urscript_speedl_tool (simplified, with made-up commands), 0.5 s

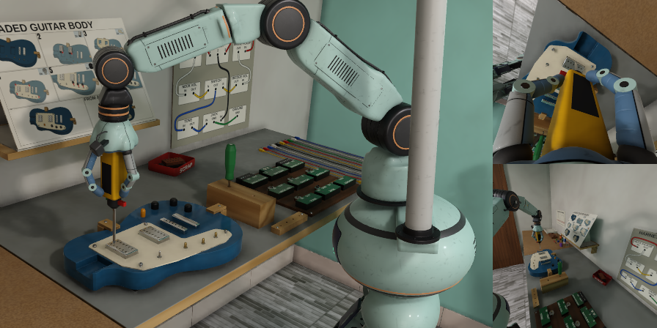R -238 464 1063, 1 100 0, -79 1 61, 39, tips 0 -25 145, 28 11 146, -23 14 146. Base. Camera 626, 3 34 94, 100 -7 0

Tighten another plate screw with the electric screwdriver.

speedl(in_tool([-0.014, -0.128, 0.004, 0.00, 0.00, 0.08]), a=5)
rq_move(212)
set_thumb([0.000, 0.000, 0.000])
set_index([0.003, -0.002, 0.000])
set_middle([0.000, 0.003, 0.000])
set_base([0.000, 0.000, 0.000])
